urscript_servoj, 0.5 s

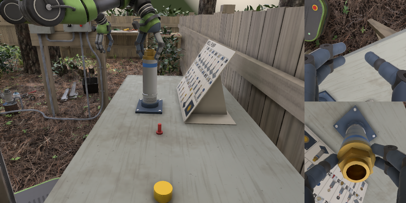R joints -7 6 101 -39 -96 -109, 511 -237 226, -1 0 -100, -31 95 0, 49, tips 0 -34 145, 12 31 146, -12 34 147. L joints -4 -1 103 -16 -65 -154, 521 221 193, 0 0 -100, 94 34 0, 29, tips 0 24 145, 12 -23 147, -12 -23 146. Torso joints 816. Base. Camera 35 -935 365, 54 76 -37, 82 -57 1
servoj([-0.1253, 0.0975, 1.7629, -0.6886, -1.6761, -1.9072]) # right
rq_move(155) # right
set_thumb([0.000, -0.034, 0.145]) # right
set_index([0.012, 0.031, 0.146]) # right
set_middle([-0.012, 0.034, 0.147]) # right
servoj([-0.0633, -0.0174, 1.7970, -0.2872, -1.1400, -2.6917]) # left
rq_move(196) # left
set_thumb([0.000, 0.024, 0.145]) # left
set_index([0.012, -0.023, 0.147]) # left
set_middle([-0.012, -0.023, 0.146]) # left
set_torso([0.816])
set_base([0.000, 0.000, 0.0000])

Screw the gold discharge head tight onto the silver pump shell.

servoj([-0.1219, 0.1856, 1.6498, -0.7291, -1.9200, -1.5763]) # right
rq_move(188) # right
set_thumb([0.000, -0.015, 0.140]) # right
set_index([0.012, 0.018, 0.144]) # right
set_middle([-0.012, 0.017, 0.143]) # right
servoj([-0.0638, -0.0119, 1.7888, -0.2877, -1.1394, -2.6910]) # left
set_base([0.000, 0.000, 0.0003])
